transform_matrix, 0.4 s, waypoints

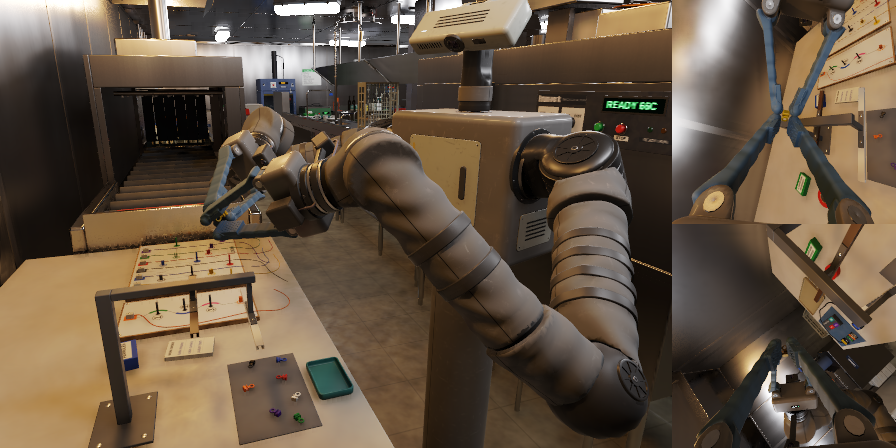R 555 -5 332, 65 67 -35, -52 6 -85, 8. L 568 23 325, 47 -81 -36, -53 7 -85, 11. Camera 771 606 501, -54 -79 -29, -82 57 -1
right matrix: 0.548 -0.522 0.654 0.555 -0.740 0.062 0.670 -0.005 -0.390 -0.851 -0.353 0.332; gripper: 0.008
left matrix: -0.709 -0.525 0.471 0.568 -0.588 0.070 -0.806 0.023 0.390 -0.848 -0.358 0.325; gripper: 0.011

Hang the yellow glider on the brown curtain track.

right matrix: 0.548 -0.522 0.654 0.555 -0.740 0.062 0.669 -0.005 -0.390 -0.851 -0.352 0.332; gripper: 0.020
left matrix: -0.708 -0.526 0.471 0.568 -0.588 0.070 -0.806 0.023 0.391 -0.848 -0.359 0.325; gripper: 0.008
